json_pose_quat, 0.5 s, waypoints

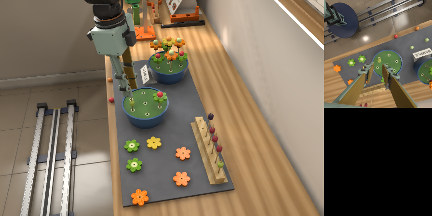R 555 399 996, 15 -8 -99, 47 88 0, 34. Camera 534 -357 1648, 12 69 -71, 99 -17 1
{"arm": {"position": [0.555, 0.399, 0.996], "rotation": [0.080, 0.243, 0.967, -0.020], "gripper": 0.034}}

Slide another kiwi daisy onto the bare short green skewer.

{"arm": {"position": [0.546, 0.325, 0.975], "rotation": [0.029, 0.069, 0.997, -0.002], "gripper": 0.066}}
